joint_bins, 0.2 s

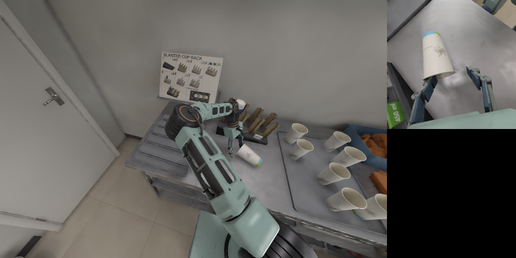R joints -55 74 -66 93 48 69 99, 494 36 910, -20 -35 -91, -87 49 0, 88. Torso joints 434. Base. Head 17 47. Camera -3 158 1570, 65 20 -73, 29 -96 0

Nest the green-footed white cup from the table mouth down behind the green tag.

133 105 132 144 144 114 108 163 128 128 128 128 128 128
